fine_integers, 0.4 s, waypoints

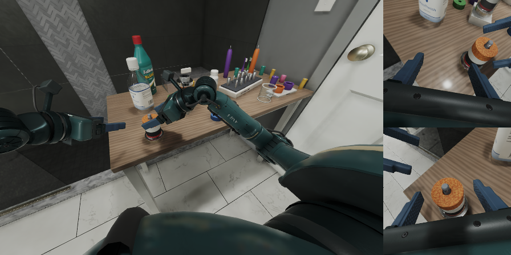R 488 -43 102, 46 71 -54, 84 -54 -1, 89. L 492 87 113, 61 -56 -56, -67 -74 2, 80. Base. Head -23 42. Camera 107 -32 372, 69 -29 -67, -38 -92 0
48839,-4329,10152,-21220,-11463,-11550,8889,49245,8707,11272,23473,-8864,12294,7976,0,0,0,-3944,7319

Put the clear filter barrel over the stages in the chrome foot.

46988,-19773,13369,-21236,-11454,-11511,9794,49223,8688,11289,23475,-8868,12298,7976,-5,-16,0,-3941,7318
